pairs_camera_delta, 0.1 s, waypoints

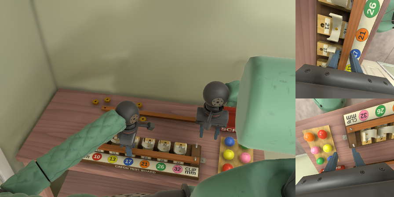R 233 140 1159, 1 74 67, -98 -12 15, 44. L -70 206 1221, 2 75 67, -19 66 -73, 32. Base. Camera 1022, -1 -74 -67

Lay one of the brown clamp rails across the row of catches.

R: position x=+0 y=+0 z=-1 | L: position x=-1 y=+0 z=+0 rotation rx=+0.2 ry=+0.0 rz=+0.5 grip=-6 | base forward=+0 left=+0 turn_left=+0.0
